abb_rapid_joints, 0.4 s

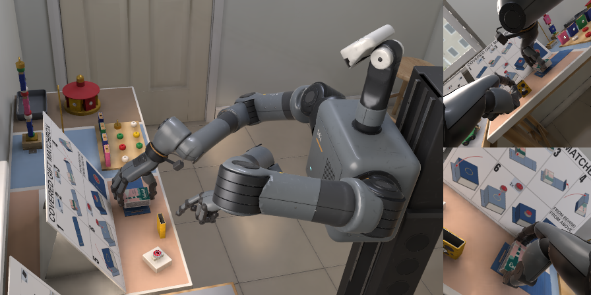R joints 33 52 -41 117 35 -73 47, 584 -152 788, 0 0 -100, 98 20 -1, 67, tips 17 4 123, 27 88 125, 6 88 125, -16 88 121. L joints 102 29 -98 126 -139 95 -53, 409 -37 804, 34 1 -94, -94 -3 -34, 0, tips 35 -77 94, 30 -110 120, 6 -40 64, -13 -38 59. Torso joints 515. Base. Camera 531 977 1781, -12 -80 -58, -99 9 8
T_ROB_R: MoveAbsJ [32.7,52.3,-41.3,117.1,35.2,-73.0,47.1], vmax, fine, tool0;
T_ROB_R: g_MoveTo 67.3;
T_ROB_R: Set_thumb [17.2,4.1,123.5];
T_ROB_R: Set_index [27.3,88.0,124.9];
T_ROB_R: Set_middle [5.6,87.8,124.6];
T_ROB_R: Set_ring [-16.2,87.6,120.8];
T_ROB_L: MoveAbsJ [102.3,29.1,-97.5,125.9,-139.3,95.1,-53.3], vmax, fine, tool0;
T_ROB_L: g_MoveTo 0.0;
T_ROB_L: Set_thumb [34.9,-77.3,94.5];
T_ROB_L: Set_index [29.6,-110.3,120.3];
T_ROB_L: Set_middle [5.6,-39.9,64.5];
T_ROB_L: Set_ring [-13.0,-37.7,59.4];
Set_torso [514.6];
Set_base [0.0,0.0,0.0];

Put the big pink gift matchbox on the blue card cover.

T_ROB_R: MoveAbsJ [32.1,51.8,-42.0,116.3,34.6,-71.4,46.2], vmax, fine, tool0;
T_ROB_R: g_MoveTo 52.8;
T_ROB_R: Set_thumb [17.3,17.7,123.5];
T_ROB_R: Set_index [26.9,82.1,125.0];
T_ROB_R: Set_middle [5.6,82.3,124.3];
T_ROB_R: Set_ring [-16.2,85.3,120.8];
T_ROB_L: Set_thumb [34.8,-77.3,94.4];
T_ROB_L: Set_index [29.7,-110.1,120.3];
T_ROB_L: Set_middle [5.6,-39.9,64.4];
T_ROB_L: Set_ring [-12.8,-37.8,59.3];
